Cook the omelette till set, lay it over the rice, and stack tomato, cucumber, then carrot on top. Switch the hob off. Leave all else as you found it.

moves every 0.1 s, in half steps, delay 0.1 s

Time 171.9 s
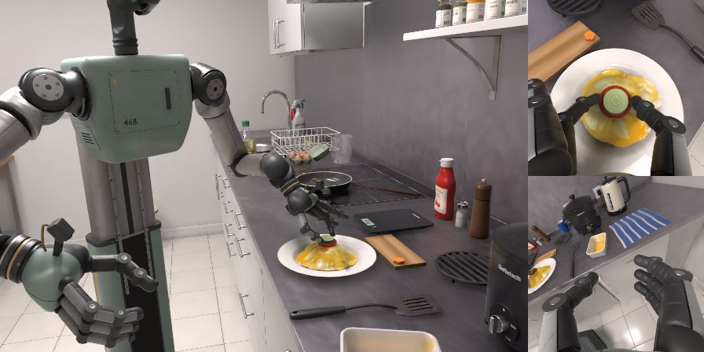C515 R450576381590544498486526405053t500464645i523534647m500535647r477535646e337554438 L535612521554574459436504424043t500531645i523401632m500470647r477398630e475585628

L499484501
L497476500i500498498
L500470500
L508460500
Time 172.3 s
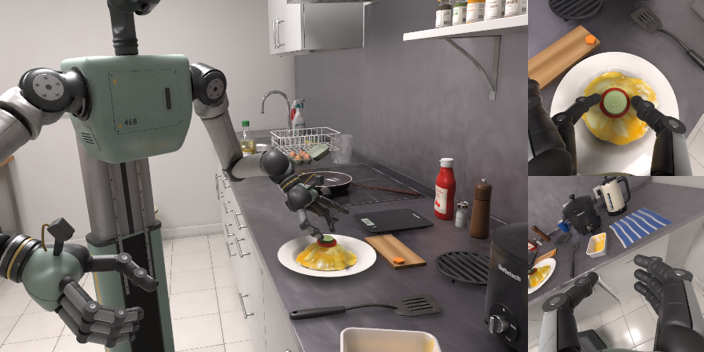C515 R450576381590544498486526405053t500464645i523534647m500535647r477535646e337554438 L536607521554574459436505424043t500531645i523398629m500470647r477398630e467590621

L521458499499496499500
L547478497497492497500
L578502495497488494500
L593516497496484493500
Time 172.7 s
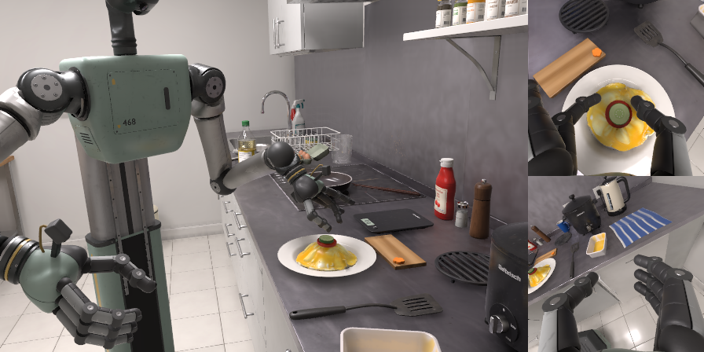C515 R449576381590544499485526405053t500464645i523534647m500535647r477535646e337554438 L545602519558572461440505420043t500531645i523397629m500470647r477398630e467593611

L592518501495484491500
L576514499493486493500
L561510497494490494500
L541506497499494496500
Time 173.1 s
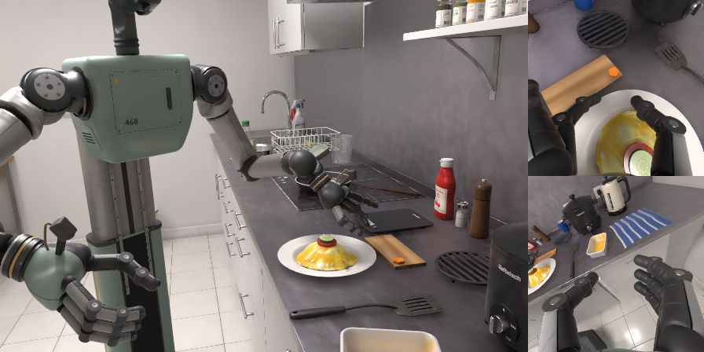C515 R451576382590545498486526404053t500464645i523534647m500535647r477535646e337554438 L561606519564568464448504415043t500531645i523397629m500470647r477398630e484586618

L527502499499496496500
L516500502
L506500503
hold
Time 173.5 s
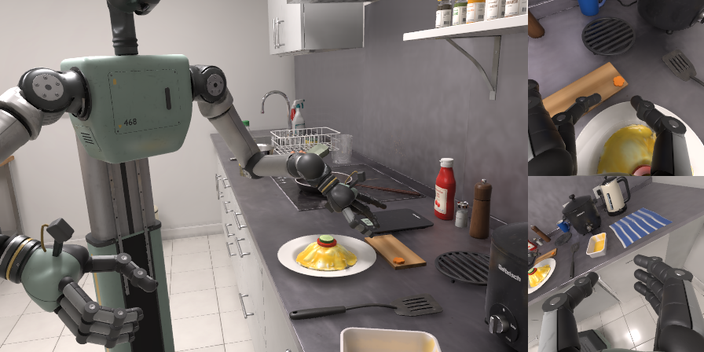C515 R450576381590544498486526405053t500464645i523534647m500535647r477535646e336554438 L567607518566567466450505413043t500531645i523397629m500470647r477398630e488584618

hold
L504506496500496503500t500498500m500502500
L510514488501492504500t500494500m500506500
L515518483503490506500t500491500m500509500
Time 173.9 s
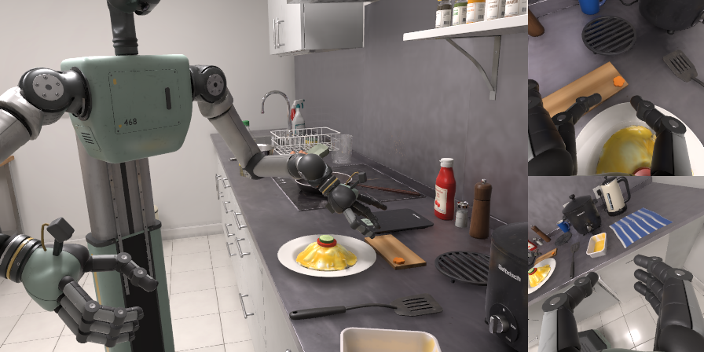C515 R450576381590544498485526405053t500464645i523534647m500535647r477535646e336554438 L568608517566568468453504412039t500529645i523397629m500472647r477398630e490585615

L516516485503490506500t500489500m500511500
L516516485503490506500t500488500m500511500
L516516488503490506500t500494500m500505500
L515516486501490504500t500497499i500502502m500504499r500501501
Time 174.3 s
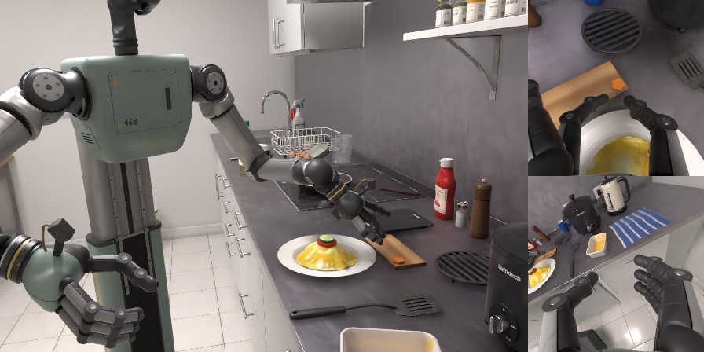C515 R450576381590544498486526405053t500464645i523534647m500535647r477535646e336554438 L571612514565571473458504409018t500519645i523397629m500483647r477398630e493585610

L513516488501490504500t500498500i500499500m500502500r500499499
L514516489503492506500t500495500m500505500
L512518489501494504500t500498499i500501501m500503499r500501500
L510522493501496501500t500499500i500501500m500501500r500499499
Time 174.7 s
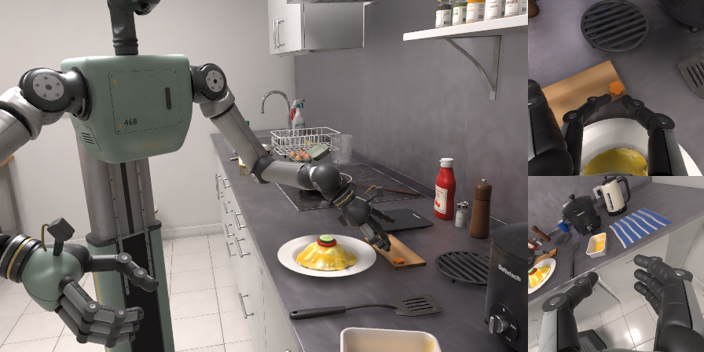C515 R450576381590544498485526405053t500464645i523534647m500535647r477535646e336554438 L575616511564574479464504407010t500515645i523398629m500487647r477398630e496585603

L509524497501496501500m500501500
L503524500t500498500i500500499m500503499r500498498
L500522500t500499500i500497497m500501500r500497497
Lm500501500r500498498
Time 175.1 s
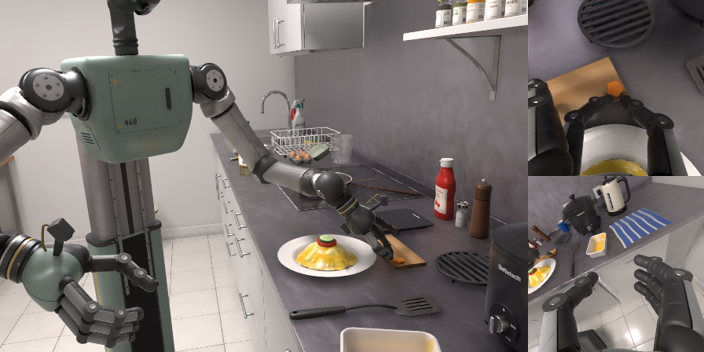C515 R450576381590544498486526405053t500464645i523534647m500535647r477535646e336554438 L576621510564575481467504406007t500514645i523402633m500489646r477400632e497584601

L500502503t500499500i500497497m500502500r500499499
Lt500500501i500496496m500501500r500497497
Lt500498499i500497497m500502499r500498498
Lt500499500m500499500r500496496
L500502503
L501504501m500498501r500496496
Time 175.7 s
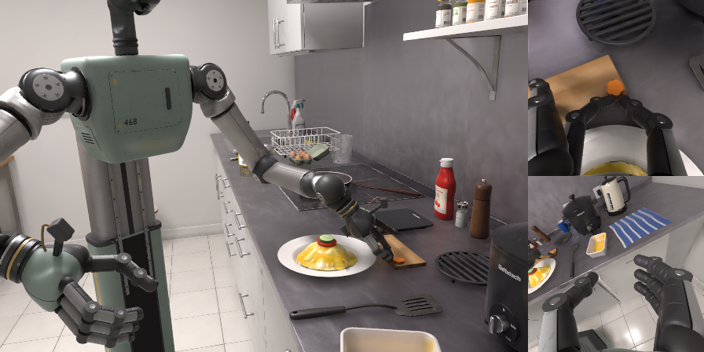C515 R450576381590544498486526405053t500464645i523534647m500535647r477535646e336554438 L576623510564575481467504406005t500513645i523403634m500490646r477402633e497584601

L500504503
L499504501
L499504501
L500504503r500496496
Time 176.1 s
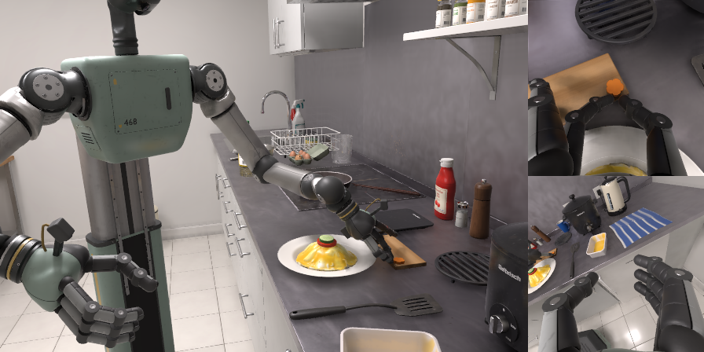C515 R450576381590544498486526405053t500464645i523534647m500535647r477535646e336554438 L576624509564575481467504406006t500513645i523403634m500489647r477402633e497584601

L500504503
L500504503
L500498503
hold
hold
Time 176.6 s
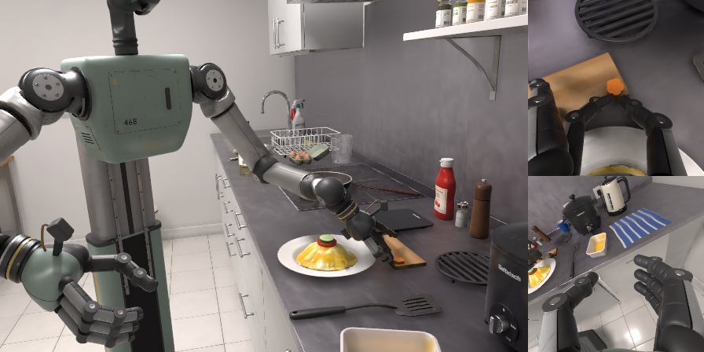C515 R450576381590544498486526405053t500464645i523534647m500535647r477535646e336554438 L576624510564575481467504406006t500513645i523403634m500489647r477402633e497584601

Lr500496496
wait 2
L503496500
L508492500499502499500
L518494502r500496496
L527498502
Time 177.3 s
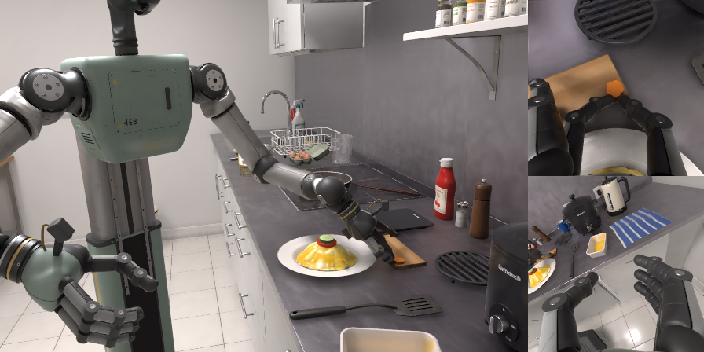C515 R450576381590544499486526405053t500464645i523534647m500535647r477535646e336554438 L577624509564574480466504406006t500513645i523403634m500489647r477403634e497584601

L535498500
L540500498
L542500498
L540500501r500496497
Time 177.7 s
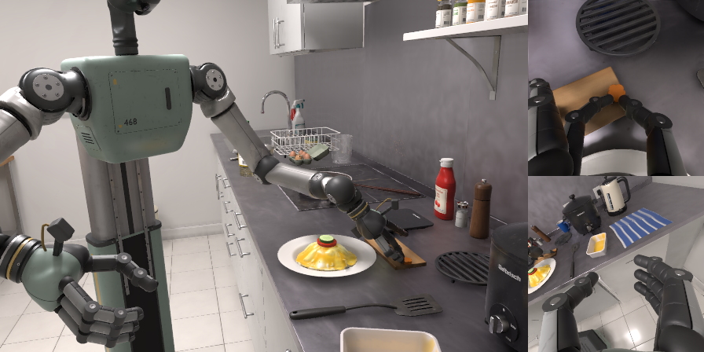C515 R450576381590544498486526405053t500464645i523534647m500535647r477535646e336554438 L585623509564574480466504406006t500513645i523403634m500489647r477403634e499584597

L535498502i500496496
L528498501
L521498499r500496496
L514498500
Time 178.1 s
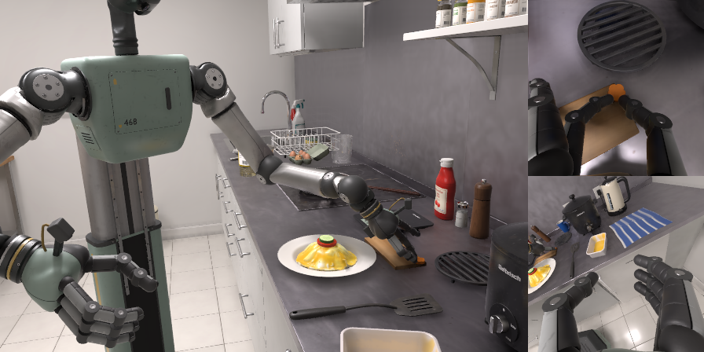C515 R450576381590544498486526405053t500464645i523534647m500535647r477535646e336554438 L593623509564574480466504406006t500513645i523404635m500489647r477400632e501583592

L507498502r500496497
Lr500497498
Lr500497497
hold
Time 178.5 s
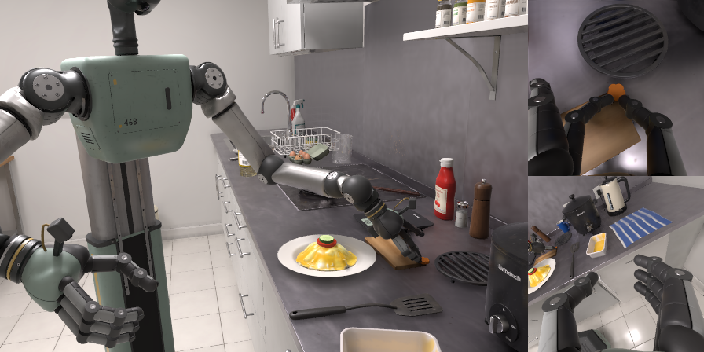C515 R450576381590544498486526405053t500464645i523534647m500535647r477535646e336554438 L595623508564574480466504406006t500513645i523404635m500489647r477398630e502583592

L500498503t500502500m500498500r500498498
L498492504500502500500t500505500m500495500
L497486506500504500500t500509500m500491500
L500488503500510500500t500511500m500489500
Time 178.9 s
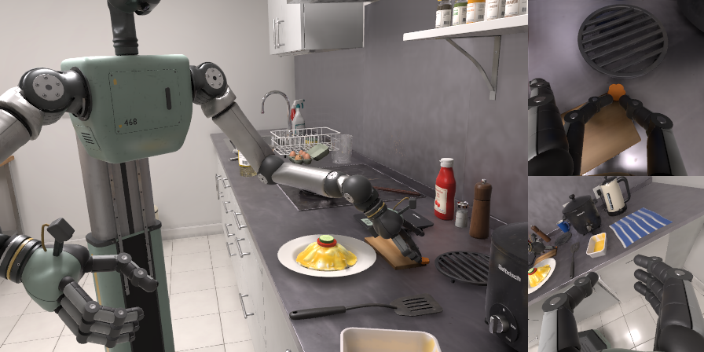C515 R450576381590544499486526405053t500464645i523534647m500535647r477535646e336554438 L595622509564574479465504406011t500515645i523404635m500486647r477399631e501583592

L504494502500518500500t500511500m500490500e501498501
L508498500499524501500t500507500
L513500502499526501500
L511500500500528500500
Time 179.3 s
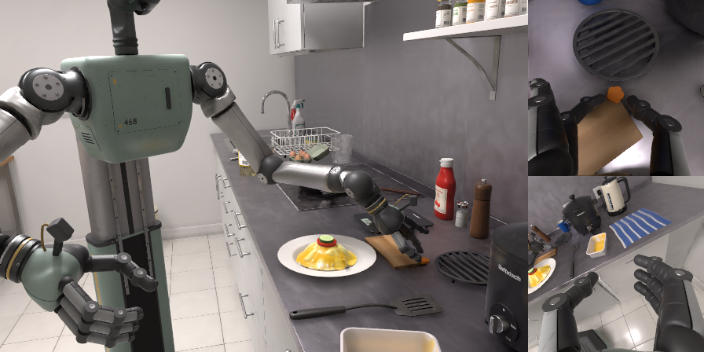C515 R450576381590544498486526405053t500464645i523534647m500535647r477535646e336554438 L596621508560574471452504412033t500526645i523404635m500475647r477399630e501583592

L511496500500528500500
L508498500499524501500
L506498500499520501500
L504502502500514500500
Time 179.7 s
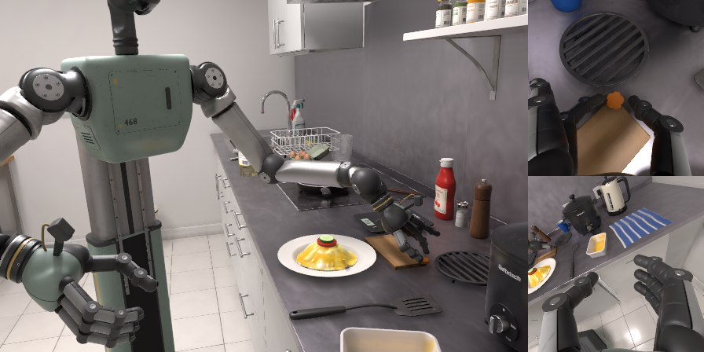C515 R450576381590544498486526405053t500464645i523534647m500535647r477535646e336554438 L598621508554574461438504422034t500527645i523404635m500475647r477399630e502582592

L503506503500508500500
L500512503
L500514503
L499514501
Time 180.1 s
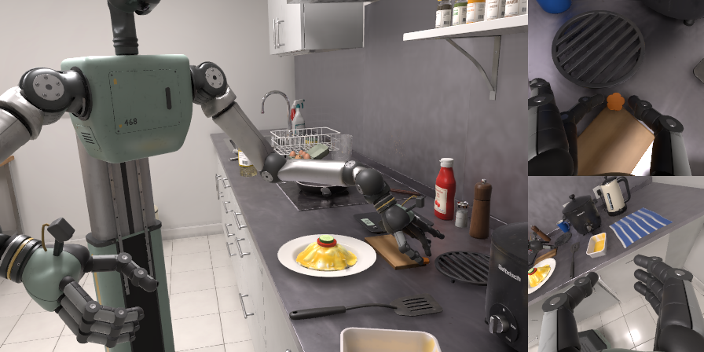C515 R450576381590544498486526405053t500464645i523534647m500535647r477535646e336554438 L599623508551575457432504426034t500527645i523404635m500475647r477399630e503581592

L499512501
hold
hold
hold
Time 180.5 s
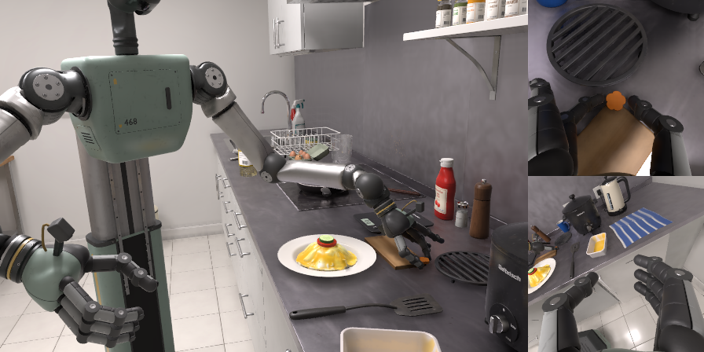C515 R450576381590544498486526405053t500464645i523534647m500535647r477535646e336554438 L599626508551575457433504426034t500527645i523404635m500475647r477399630e503582592

Lt500497500i500494494m500504500r500499499
Lt500495500m500505500
Lm500505500
Lt500495500m500505500r500498498
Lt500495500m500505500
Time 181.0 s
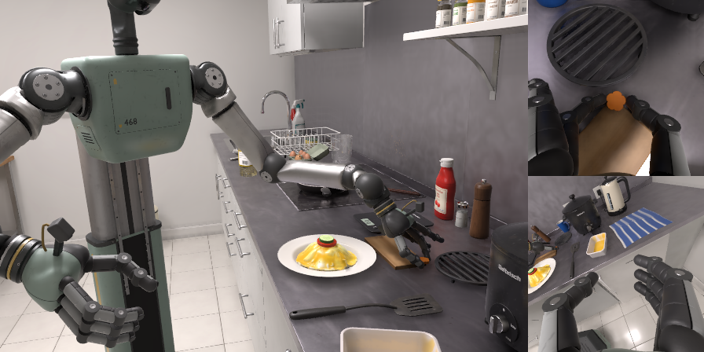C515 R450576381590544498486526405053t500464645i523534647m500535647r477535646e336554438 L599626508551575457433504426026t500523645i523402633m500479647r477400631e503582592

Lt500497500m500502500
Lt500497499i500496497m500505498r500499499
Li500497498r500500499
L500500503i500499499r500501500
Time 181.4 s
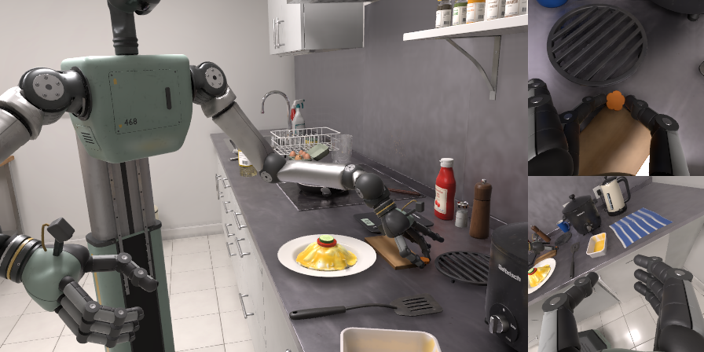C515 R450576381590544498486526405053t500464645i523534647m500535647r477535646e336554438 L599626508551575457433504426024t500522645i523401632m500480647r477401632e503582592

Lm500505499e507496504
hold
L499498501i500499499
Lr500496497
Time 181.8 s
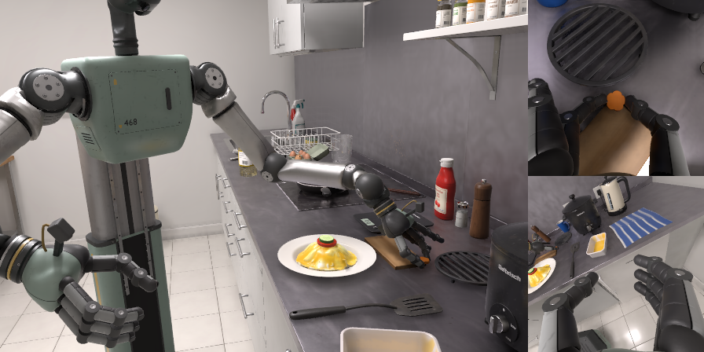C515 R450576381590544499486526405053t500464645i523534647m500535647r477535646e336554438 L599626508551575457433504426024t500522645i523403634m500480647r477405636e504581593

L499494501
L499486501
L497478503
L493470504
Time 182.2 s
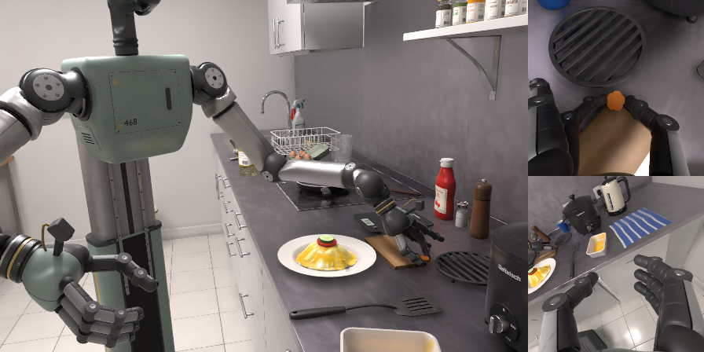C515 R450576381590544498486526405053t500464645i523534647m500535647r477535646e336554438 L599623508551574457433504426024t500522645i523404635m500480647r477402633e504581593

L486462505500498500500
L476450506500496500500
L462442509500494500500
L447436511500490500500
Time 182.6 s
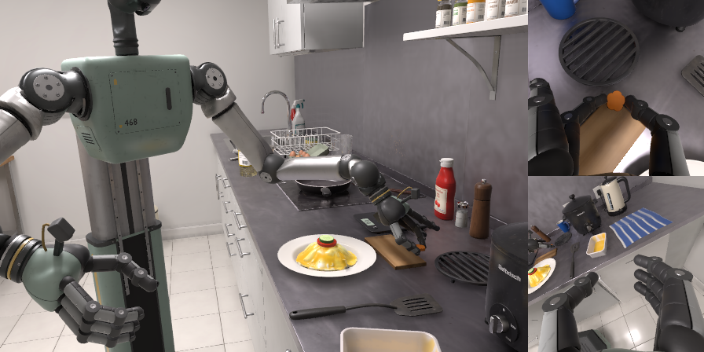C515 R450576381590544499486526405053t500464645i523534647m500535647r477535646e336554438 L595615509552574459434504425024t500522645i523404635m500480647r477401633e502582593

L430446517500484500500e462522506
L415464520500480500500e453526517
L405480522500478500500e450524528
L400488523501476501500e458516540
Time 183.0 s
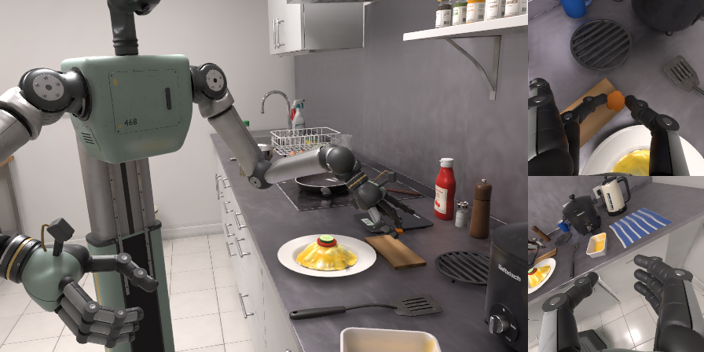C515 R450576381590544499486526405053t500464645i523534647m500535647r477535646e336554438 L576605512558574466446504416023t500522645i523404635m500480647r477401633e491589597

L400490523501476501500e470504553
L403490523500476500500e494490564
L402492521500476500500e524472569
L402496521500478500500e555454564
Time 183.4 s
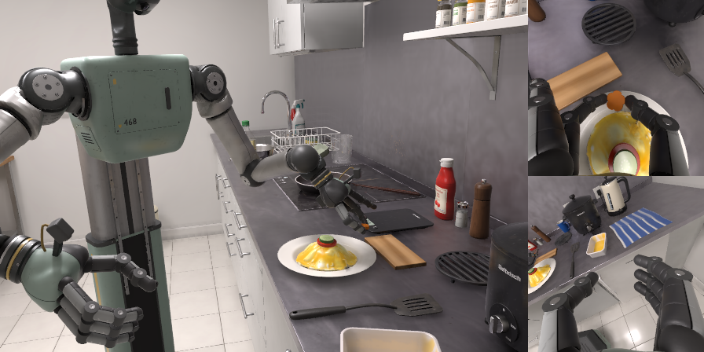C515 R450576381590544499486526405053t500464645i523534647m500535647r477535646e336554438 L554603517563574477461504408023t500522645i523404635m500480647r477401633e489586611

L406500520500482500500e572442547
L415504520501484501500e571444526
L427506516501486501500e552460503
L439504511500490500500e548464490
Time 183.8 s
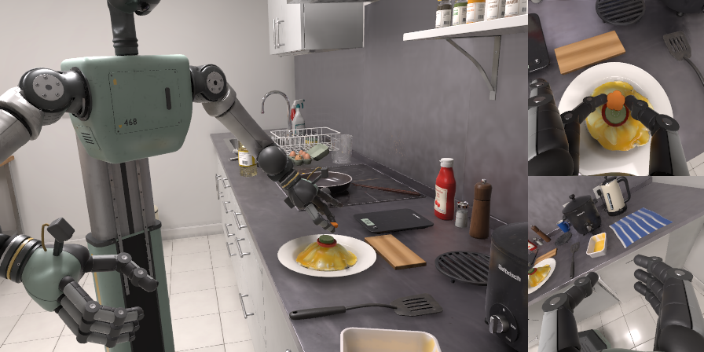C515 R450576381590544498486526405053t500464645i523534647m500535647r477535646e336554438 L537604521565574484472504404023t500522645i523404635m500480647r477401633e501576619

L453502506500492500500e557458482
L467502506500494500500e557456479
L483502508e537468484
Le514486492
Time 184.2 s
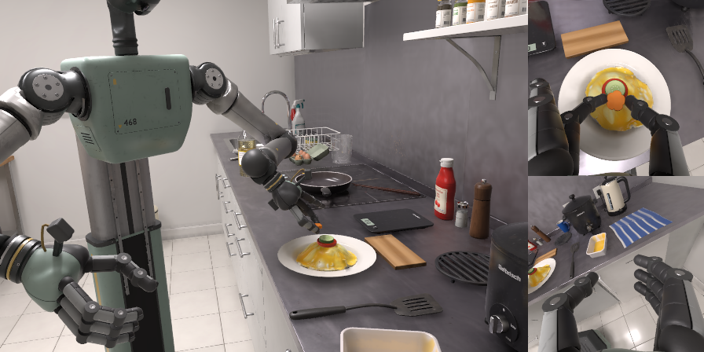C515 R450576381590544499486526405053t500464645i523534647m500535647r477535646e336554438 L528605522566574488478504403023t500522645i523404635m500480647r477401633e515565616

hold
hold
hold
L508502500
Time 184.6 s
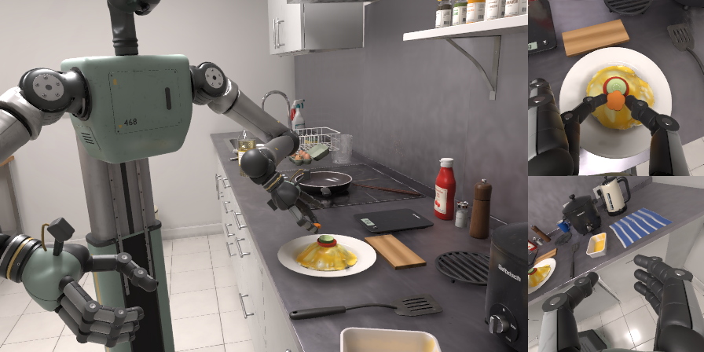C515 R450576381590544498486526405053t500464645i523534647m500535647r477535646e336554438 L528605523566574488478504403023t500522645i523404635m500480647r477401633e515565616

L520506498
L527510496
L530512497
L521514496
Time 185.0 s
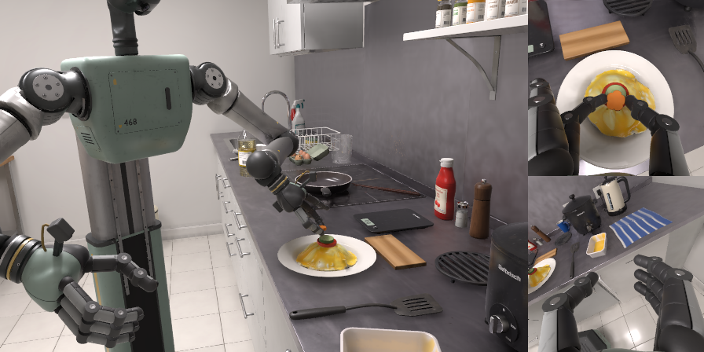C515 R450576381590544498486526405053t500464645i523534647m500535647r477535646e336554438 L533607521566574488478504403023t500522645i523404635m500480647r477401633e514566616

L511514500
L503512503
L500510503
hold
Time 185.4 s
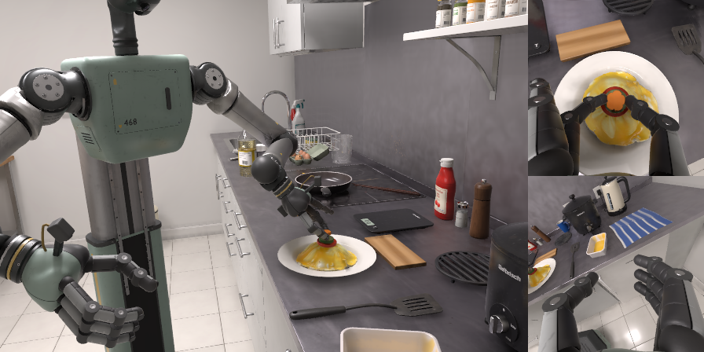C515 R450576381590544498486526405053t500464645i523534647m500535647r477535646e336554438 L535610521566574488478504403023t500522645i523404635m500480647r477401633e514566616

hold
L500500503
hold
Li500496497m500504499
L499498501t500499499m500502499r500499499
Lt500502500i500496497m500498500r500497498
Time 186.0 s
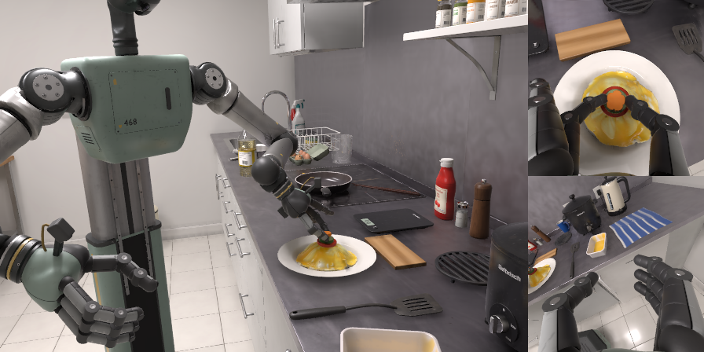C515 R450576381590544498486526405053t500464645i523534647m500535647r477535646e336554438 L535610521566574488478504403023t500522645i523403634m500480647r477401633e514566616

Lt500504500i500496496m500495500r500496496
Lt500504500
Li500496497
Lr500499499
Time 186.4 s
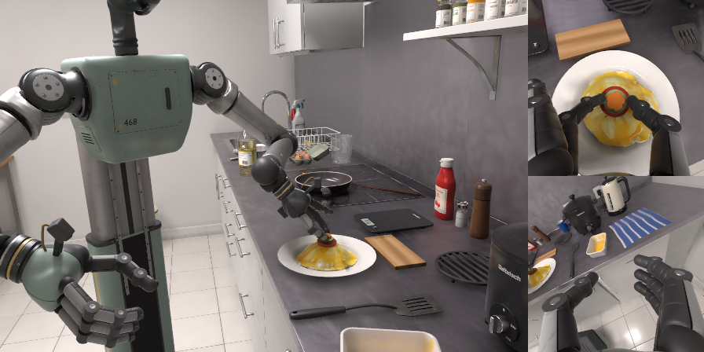C515 R450576381590544498486526405053t500464645i523534647m500535647r477535646e336554438 L535610521566574488478504403031t500525645i523401632m500476647r477398630e514566616

hold
Li500499499
L500492503
L500482503
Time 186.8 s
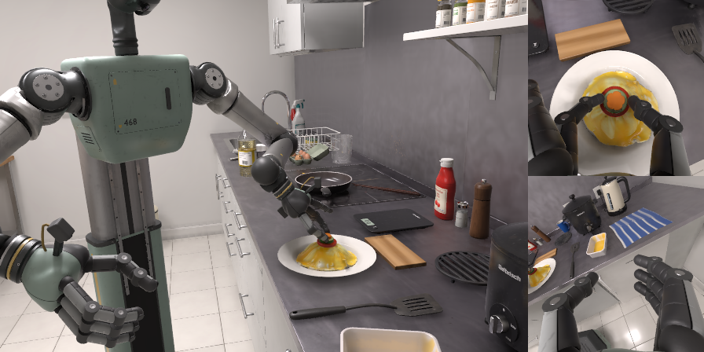C515 R450576381590544498486526405053t500464645i523534647m500535647r477535646e336554438 L535610521566574488478504403033t500526645i523397629m500475647r477398629e514566616

L500474503
L500468503
L510456502
L527448499499502496500
